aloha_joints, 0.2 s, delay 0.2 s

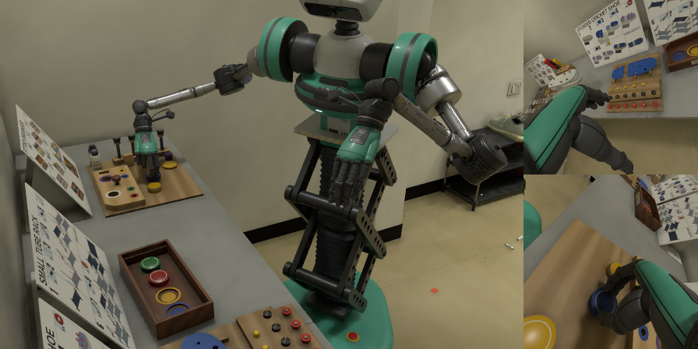R joints -24 54 33 68 98 -80 -97, 267 -588 43, 1 -1 -100, 62 79 0, 31, tips 15 22 124, 24 69 125, 6 69 125, -10 40 66, -22 39 60. L joints 37 49 -18 128 45 -100 39, 455 232 314, 0 0 -100, -100 0 0, 96, tips 15 12 123, 21 -106 124, 4 -106 125, -13 -107 122, -28 -104 102. Torso joints 308. Base. Camera 1344 621 844, -73 -50 -46, -57 82 -1
[0.650, 0.853, -0.314, 2.234, 0.787, -1.748, 0.687, 1.00, 0.015, 0.012, 0.123, 0.021, -0.106, 0.124, 0.004, -0.106, 0.125, -0.013, -0.107, 0.122, -0.028, -0.104, 0.102, -0.418, 0.937, 0.569, 1.188, 1.713, -1.396, -1.693, 0.33, 0.015, 0.022, 0.124, 0.024, 0.069, 0.125, 0.006, 0.069, 0.125, -0.010, 0.040, 0.066, -0.022, 0.039, 0.060, 0.308, 0.000, 0.000, 0.000]

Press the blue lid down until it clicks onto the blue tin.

[0.665, 0.845, -0.327, 2.228, 0.782, -1.756, 0.689, 1.00, 0.015, 0.012, 0.123, 0.021, -0.106, 0.124, 0.004, -0.106, 0.125, -0.013, -0.107, 0.122, -0.028, -0.104, 0.102, -0.408, 0.938, 0.553, 1.172, 1.708, -1.391, -1.700, 0.43, 0.015, 0.017, 0.125, 0.024, 0.079, 0.126, 0.007, 0.079, 0.126, -0.011, 0.040, 0.066, -0.022, 0.039, 0.059, 0.307, 0.000, 0.000, 0.000]
